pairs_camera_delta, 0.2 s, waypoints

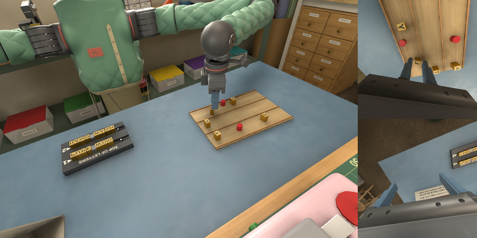R -575 -34 365, 8 74 66, 93 -30 22, 110. L 120 -56 629, 9 74 67, -8 68 -73, 25. Camera 442, -8 -74 -66

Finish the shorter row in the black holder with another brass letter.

L: position x=+1 y=+6 z=+6 rotation rx=+0.0 ry=+0.1 rz=+0.1
